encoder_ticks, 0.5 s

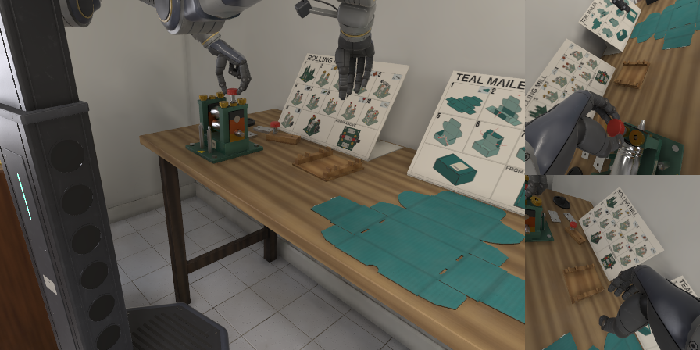R joints 106 100 -89 115 109 -50 -16, 375 -374 247, 0 0 -100, 94 35 0, 44, tips 15 17 124, 22 76 126, 4 76 126, -13 76 121, -27 78 109. L joints 29 107 -106 112 79 -37 35, 408 -15 202, -1 1 -100, -55 83 1, 24, tips 15 -28 125, 24 -66 125, 6 -67 125, -10 -43 56, -22 -42 51. Torso joints 585. Base. Camera -405 -717 411, 74 54 -41, 59 -81 0
3257,3185,1030,3352,3286,1476,1865,44,15,17,124,22,76,126,4,76,126,-13,76,121,-27,78,109,2376,3269,845,3319,2951,1625,2452,24,15,-28,125,24,-66,125,6,-67,125,-10,-43,56,-22,-42,51,585,0,0,2048

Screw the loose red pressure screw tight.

3256,3184,1027,3351,3284,1478,1864,44,15,17,124,21,77,126,4,76,126,-13,76,121,-27,78,109,2390,3106,953,3149,3330,1458,1645,9,15,-43,121,23,-60,123,6,-60,123,-10,-44,55,-21,-42,51,586,0,0,2048
